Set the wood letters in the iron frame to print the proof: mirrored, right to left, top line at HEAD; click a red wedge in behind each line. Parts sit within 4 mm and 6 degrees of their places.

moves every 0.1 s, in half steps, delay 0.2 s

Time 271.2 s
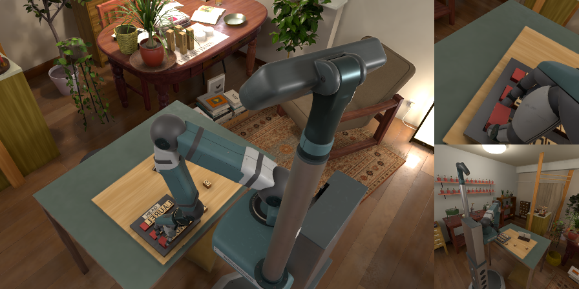C546 R455792408489594469423512563018t515523624i515569625m507544568e470653413

R501518503499502502500
R499512502
R499508502
R498504504
R497502505
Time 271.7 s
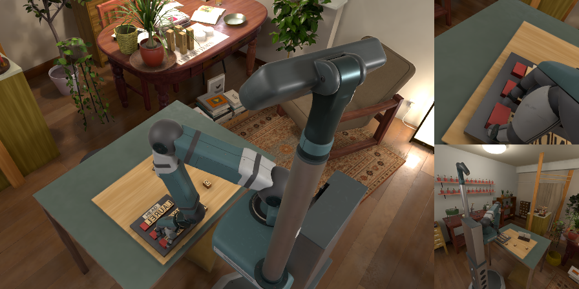C546 R455796408486594468425512565018t515523624i515569625m507544568e468658414

R499504502501502507500
R503508499502500514500
R505508498505500518500
R507504499503500517500
R505502498502500510500
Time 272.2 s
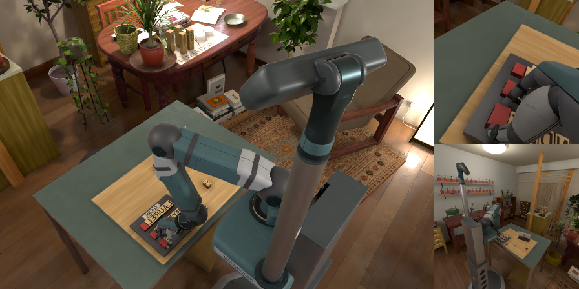C546 R455798409480593469425506566019t515522625i515568625m507544568e467662414

hold
hold
hold
Rt500502500i500498500
R500500500499500502500t501500500i500499500
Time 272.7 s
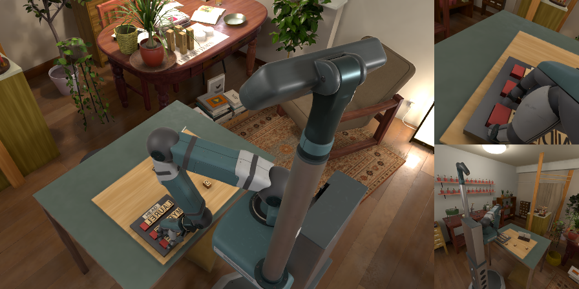C546 R455798409475592470425501566018t514523625i515569625m507544568e465667414

Rt500498500i500502500
R502496501t500496500i500503500
R502480501500500500500
R502466501t500498500i500502500m500500501
R508468493498498495500m500500503
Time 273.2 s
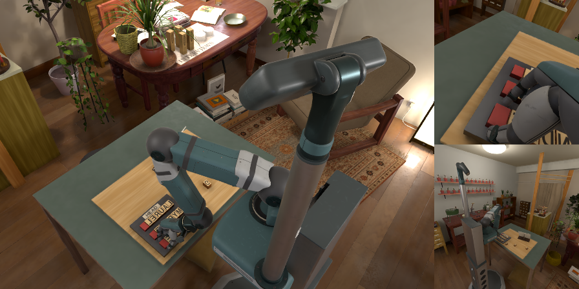C546 R455797408474592470425500566022t515520625i515571625m507544568e465667414

R515478483497496488500t500501500i500501500m500500505
R518492480496496485500
R518504482496496485500
R512514488m500500502
R504516495
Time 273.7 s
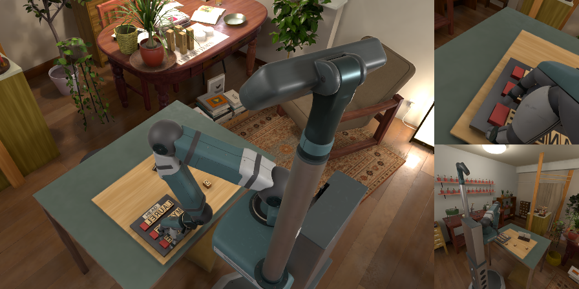C546 R459792405483593468424508564023t515520625i515573625m507544573e468657412

R501516498
R500512500
R500510500
R500514500i500501500
R501518498t501500500
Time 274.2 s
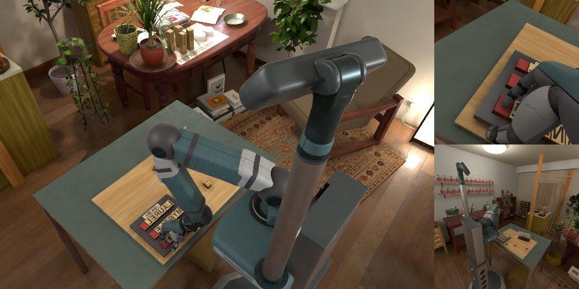C546 R460795404485593467423510563023t515520625i515572625m507543574e467659411

R502520496i500503501
R503524495i499505502
R503526495i498506502
R503526493i498508502
Ri498510502
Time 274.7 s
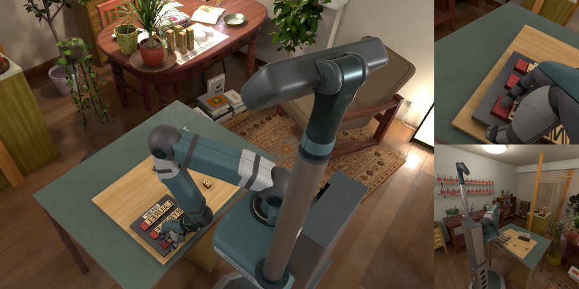C546 R459796405483593468423508564021t515520625i517569624m507544574e466661412

Ri497511502
Ri497512502
R504520491i496513502
R503496493i496514502
R505470503497502492500i496514502
R511450534497514496500i497511501
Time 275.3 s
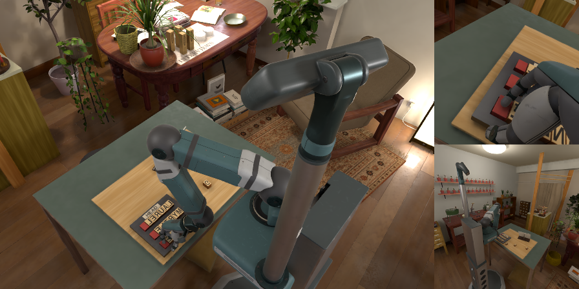C546 R460795405483593468423507563021t515520625i516570625m507544574e466662412

R524444567498524499500t500494500i501501499
R533454593498534499500t500489500i502502499
R535466608499538497500
R536470615501540498500
R539470618500540500500
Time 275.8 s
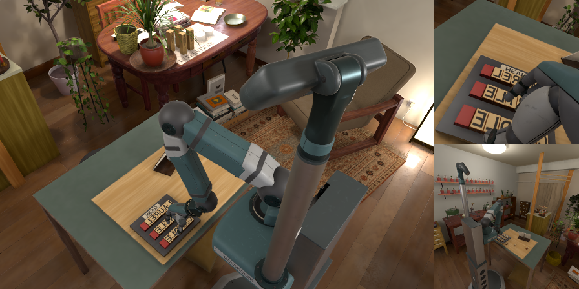C546 R465784420479593470437510577035t515513625i514583626m507544574e475649422

R541470619502538501500
R541470619503536499500
R541470619501534498500
R540470616501532498500
R534476596502526501500
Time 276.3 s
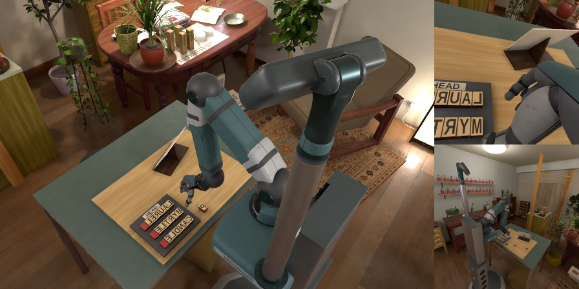C546 R474776450470593479468511594039t515510625i515585625m507544574e493638441

R526484570502518501500
R514492540
R507496517501502498500
hold
R502500501
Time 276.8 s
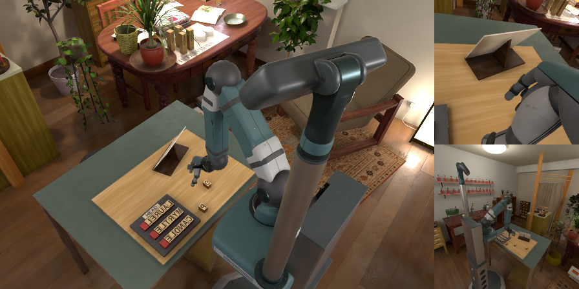C546 R480771469467593485484510598039t515510625i515585625m507544574e506632447

hold
hold
hold
hold
hold
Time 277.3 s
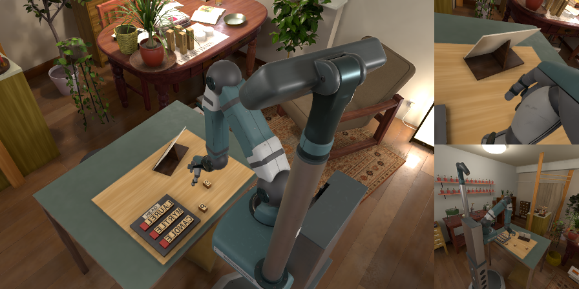C546 R480771469468593485484510598039t515510625i515585625m507544574e507632447

hold
hold
hold
hold
hold
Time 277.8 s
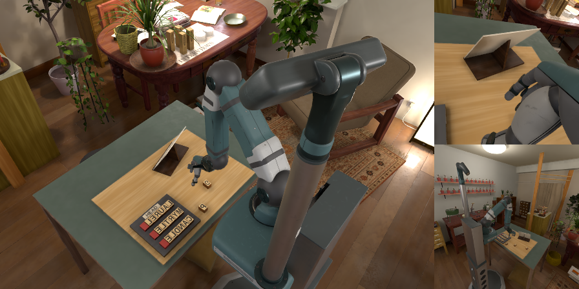C546 R480771469468593485484510598039t515510625i515585625m507544574e507632447

done
